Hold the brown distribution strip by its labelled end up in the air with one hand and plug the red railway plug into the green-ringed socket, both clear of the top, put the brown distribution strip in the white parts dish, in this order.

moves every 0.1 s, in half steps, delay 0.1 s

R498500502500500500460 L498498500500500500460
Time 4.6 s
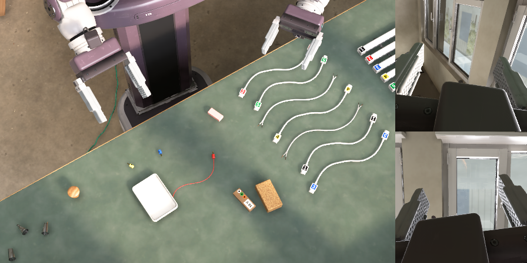C566 R464751378547551428577517562094e439660450 L551796432455514412588493453094e595723479

R502502500500498502460 L496500499500502498460
R506508499497492504460 L494504499501504492462
R513516496495484507473 L491508494503506484500
R521526494494476511500 L486512489506508477500
R528532493492472513500 L484516487507512471500
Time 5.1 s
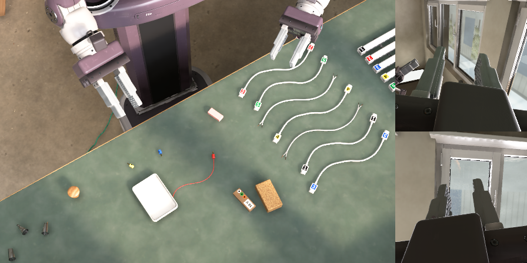C566 R467754377551551431570522568031e439661447 L549797431453519414586486450042e594721477

R530536493491468515500 L484516487507514469500
R531536495491466517500 L482516487507516469500
R531536497489468516500 L484516489505516468500
R531536497489468514500 L485516491504516468500
R531536497491468515500 L485516491505518468500
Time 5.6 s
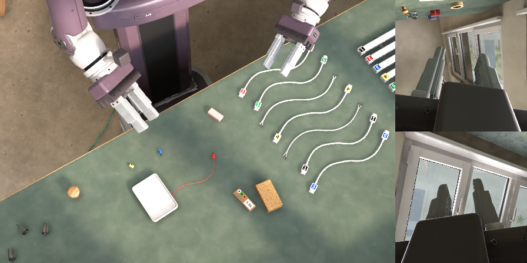C566 R475764375562554443543537582031e439667432 L545802428450538422571466438042e588714467

R529536495491466517500 L484516489505520470500
R529536495489466516500 L484516489503520470500
R529538497489468514500 L486516489503520470500
R529536497491468515500 L485514491503520472500
R529536497491468517500 L485514491501522472500
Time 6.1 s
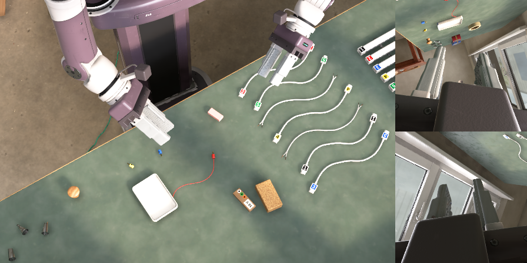C566 R484774373569559459510549587031e441674420 L541807424450555433546452425042e580708458

R527536499489468516500 L485514491501522472500
R529536499489468516500 L487514492503522472500
R527536497491468517500 L485514491503522472500
R527536495491468517500 L486514489501522472500
R527536497491468515500 L488514490501524474500
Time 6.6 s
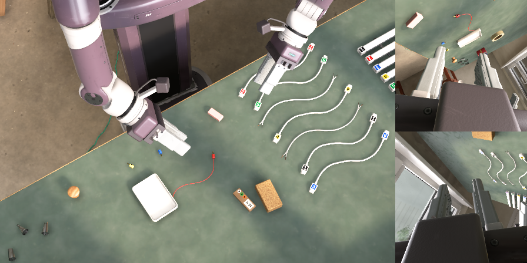C566 R492785372570567475476555580031e447681411 L537812421454569445516445418042e570704450

R527536497491468515500 L488514490501524474500
R527534495489468516500 L488514490500522476500
R525536496489468516500 L489510494501518480500
R525536496489470516500 L494506497500512486500
R525536496489470516500 L496502497499506494500
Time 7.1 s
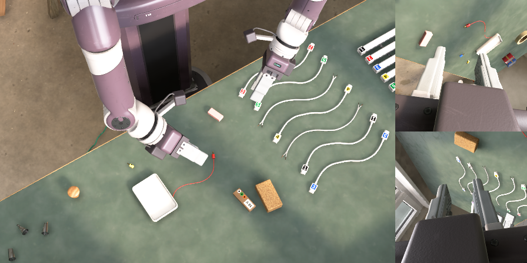C566 R500796370565576490445556562031e454688404 L534815418460579454487445418042e559701444

R527536495489468516500 L498500500500502498500
R527536495491468515500
R525536494491468515500
R523536494489468516500
R525536494489468516500
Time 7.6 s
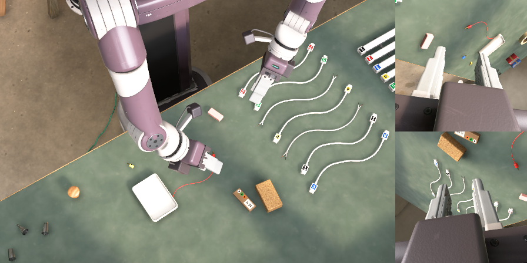C566 R508807368554584501421550536031e462696398 L534816417460580455484445418042e558701443

R525534494489470516500
R523534494489470516500
R523536494491468515500
R526536492491468515500
R524536492489468516500
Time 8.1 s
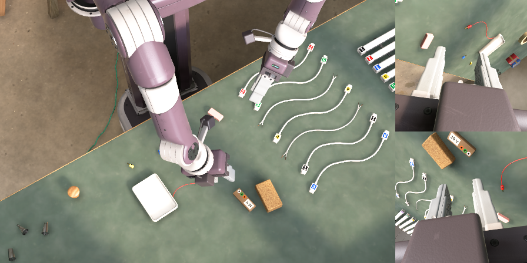C566 R515817366539592508408539505031e472705394 L534816417460580454485445418042e558701443

R524534492489470516500
R524534492489470514500
R524536492489468514500
R524536492489468516500
R524534492489468516500
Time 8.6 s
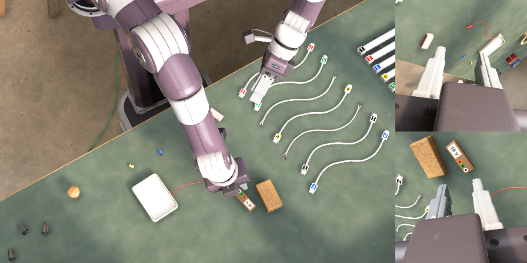C566 R522828363522597508407524473031e482716394 L534816417460580454485445418042e558701443

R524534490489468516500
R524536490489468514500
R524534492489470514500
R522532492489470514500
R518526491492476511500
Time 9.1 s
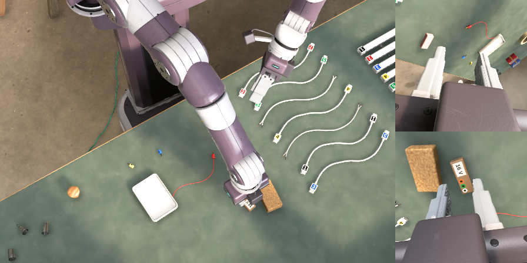C566 R529837360505600504417507445031e491732396 L534816417460580454485445418042e558701443

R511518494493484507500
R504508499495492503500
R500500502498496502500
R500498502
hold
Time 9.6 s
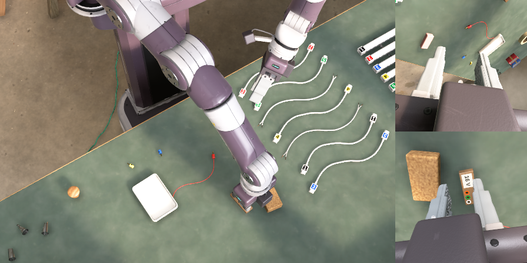C566 R531841359500600500424500436031e493741398 L534816417460580454485445418042e558701443

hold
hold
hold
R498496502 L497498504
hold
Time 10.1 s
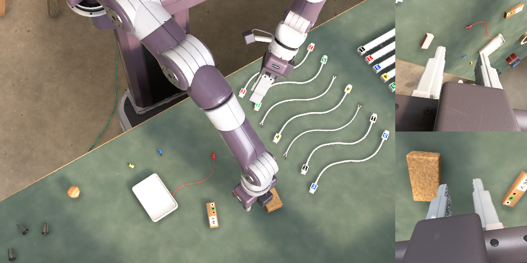C566 R531841359500600500423500436031e493741398 L534816417460580454485445418042e558701443

hold
R496498501
R490498500500504500500
R482498497500510500500
R469500491500520500500
R458500485500526500500
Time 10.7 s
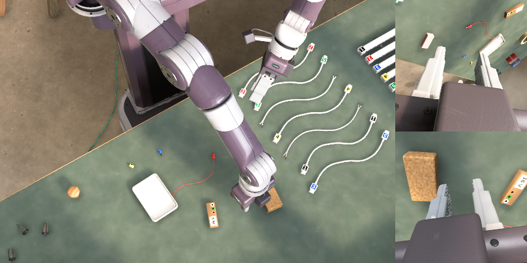C566 R530841358500600500421500438031e493740398 L534816418460580454485445418042e558701443

R453500480500530498500
R450502481500532500500
R450502481500532500500
R451500479500532500500
R452500482500530500500
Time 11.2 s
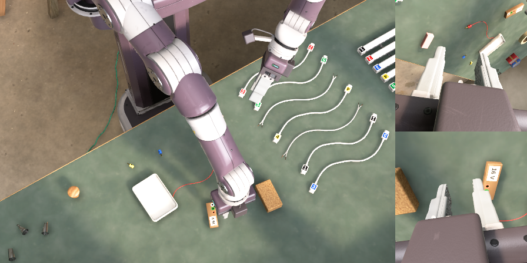C566 R517842353500600500407500463031e487737393 L534816418460580454485445418042e558701443

R456502484500528500500
R468500488500522500500
R479498492500514500500
R490498498
hold
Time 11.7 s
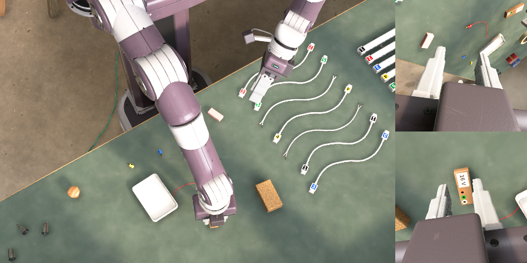C566 R508842348501600500401501485031e481735389 L534816417460580454485445418042e558701443

hold
hold
R498506500
R498518500
R500532502
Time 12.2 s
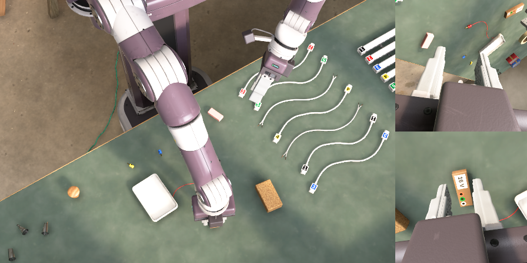C566 R507844348500600500401500485031e481736389 L534816418460580454485445418042e558701443

R502538500
R500534502
R498524502 L498498502
R500512502 L496500499499504496500
R500506502 L494502499499508494500
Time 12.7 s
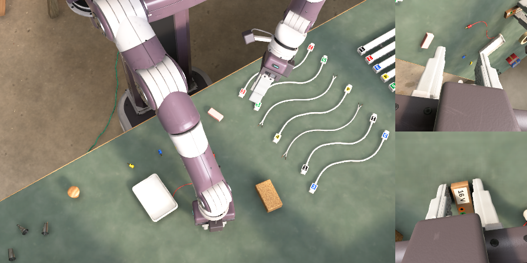C566 R508852348500600501401500485031e481746390 L534816417460580455484445418042e558701443

Re500508498 L496502499501506494500e496500487
Le507502481
hold
hold
Le514504480
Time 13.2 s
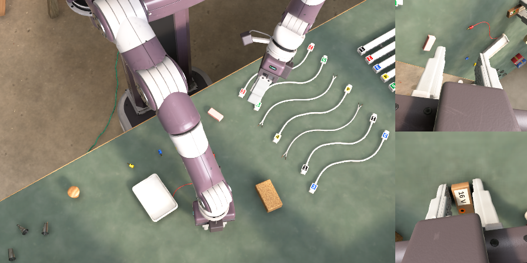C566 R508853348500600500401500485031e481747390 L534816417462581456480446418042e557700441

R498500502500498500500
R498500502500498500469 L496500499501504496500
L491508492500512488500
L488514488499520480500
L486514487502524478500
L484514487502526476500
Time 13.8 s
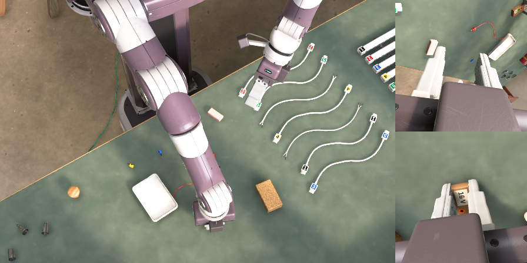C566 R508853348500600500401500484021e481747390 L532818415465584459468448420042e553700439

L484516485502526476500
R498496502 L484518485502526476500
R498488502 L484518485502528476500
R498472502 L484516485502528476500
R497452504500502500500 L484516485504528478500
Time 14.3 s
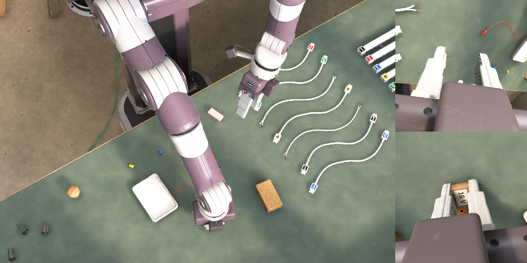C566 R508852348500600500401500484021e481746390 L528823411475592469439461431042e541701434

R492444509500506498500 L483518483504526478500
R483444515503512494500 L483520483504526478500
R472450520504518490500 L481520482506528479500
R461454524506524487500 L479520478506528479500
R457458527507528485500 L480522476506528479500
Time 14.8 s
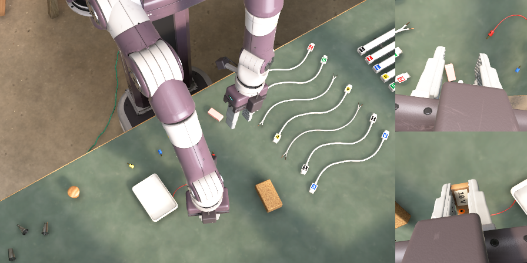C566 R504839350505600500400505493021e479728388 L523829405488597478417478449042e529705431

R457460527507528485500 L478524476507528481500
R456460529507528485500 L474526473511528484500
R456460529507530485500 L471528471513530486500
R457462527507530485500 L467532468514530490500
R457462527507528485500 L464534463515528496500
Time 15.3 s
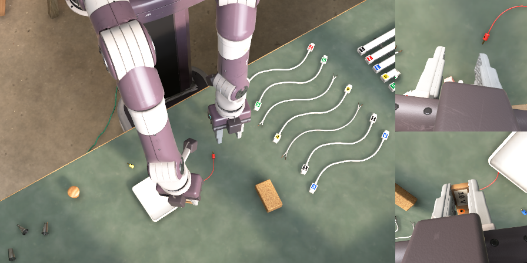C566 R492828357520598502404519521021e467711388 L516836398501599489404498473042e517712423

R458460529507528485500 L458534464516526501500
R461460528507526485500 L469524478512520502500
R465466524506522487500 L486512489506510503500
R477476518504516490500 L495504495
R488486512503510494500
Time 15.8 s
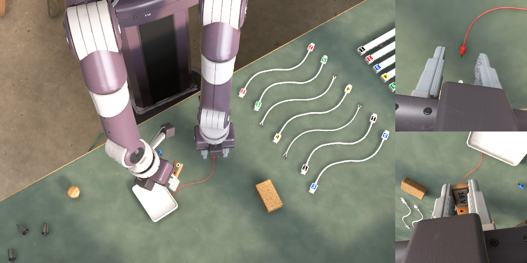C566 R481818363533594501416530545021e455701391 L508844390501600501400501492042e512724420

R495492505
R499496504500502500500
hold
hold
L499498504
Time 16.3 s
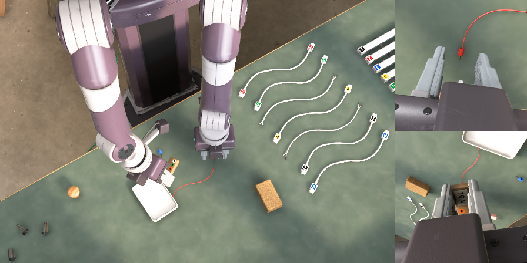C566 R480817364536593500419531549021e452699392 L508844390500600500400500492042e512724420

hold
L501498504
R501498504
hold
L502498502
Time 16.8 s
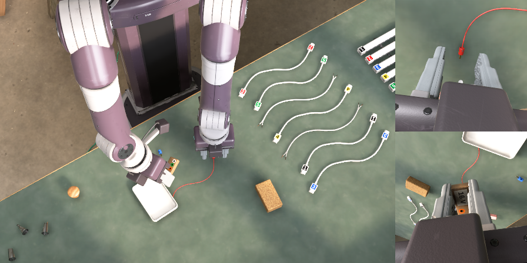C566 R480817365536593500419531549021e453699393 L508844390500600500400500492042e512724420

hold
R502498502 L502498502500502500480
L500504500
L500512498
L498522498500498500500
L499528494
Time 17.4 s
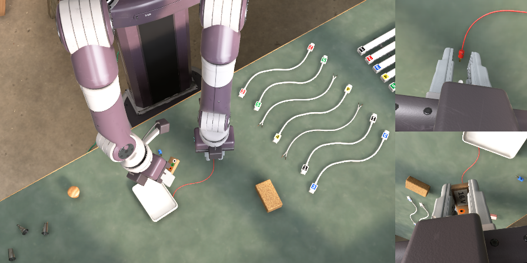C566 R480817365536593500419531549021e453699393 L508846389500600501400500493022e512726420

L501526496
L500518500
L500510502
L500504502
L502502502
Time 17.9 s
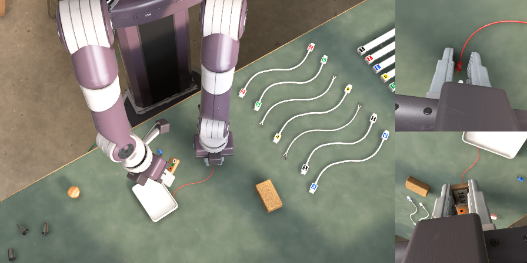C566 R480817365536593500419531549021e453699393 L508852388500600501400501492022e512732420

L502500502498498500478
hold
L502498502500500500500
hold
hold
